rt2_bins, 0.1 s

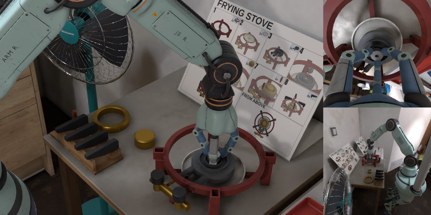R 493 -139 90, 0 0 -100, 39 -92 0, 22, tips 0 -20 146, 16 10 146, -15 10 146. Base. Camera 4 -892 909, 34 72 -61, 90 -43 -1

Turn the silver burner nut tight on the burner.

0 128 128 128 128 128 85 241 128 128 128 128 128 128 128 128 128 128 128 128
